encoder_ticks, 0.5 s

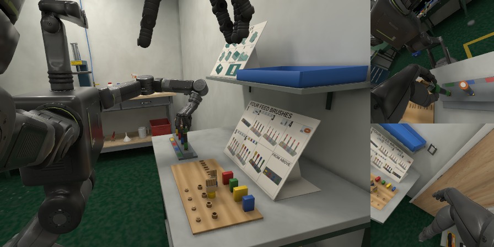R joints 153 72 -85 94 -81 115 -156, 325 -424 497, 0 0 -100, 100 -1 0, 96, tips 15 -12 123, 21 106 124, 4 106 125, -13 107 122, -28 104 102. L joints 104 44 -104 77 130 -105 -122, 445 260 149, 0 -1 -100, 92 40 0, 21, tips 15 -28 124, 24 -64 125, 6 -64 125, -10 -43 56, -22 -42 51. Torso joints 252. Base. Camera 255 -701 462, 19 94 -28, 97 -22 -7
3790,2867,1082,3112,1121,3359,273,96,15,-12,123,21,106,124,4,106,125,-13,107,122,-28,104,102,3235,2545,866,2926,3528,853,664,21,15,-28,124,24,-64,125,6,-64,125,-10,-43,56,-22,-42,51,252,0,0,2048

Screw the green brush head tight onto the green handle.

3790,2867,1082,3112,1121,3359,273,96,15,-12,123,21,106,124,4,106,125,-13,107,122,-28,104,102,3233,2534,867,2920,3517,833,639,32,15,-22,125,24,-70,126,6,-70,125,-10,-42,58,-21,-42,51,252,0,0,2048
